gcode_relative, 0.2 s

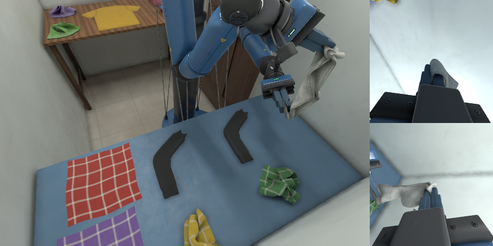R 486 -75 1236, 56 76 -34, 19 28 94, 5. L 491 -80 1039, 75 -65 5, 59 71 38, 7. Base. Camera 612 -556 1444, -48 37 -79, 58 81 2

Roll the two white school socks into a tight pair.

T1 G91 G1 X-1.2 Y-3.3 Z-6.7 A-0.1 B-0.2 C-0.3 S0.0
T2 G91 G1 X2.0 Y-2.0 Z-2.0 A-10.8 B8.4 C-1.1 S0.4
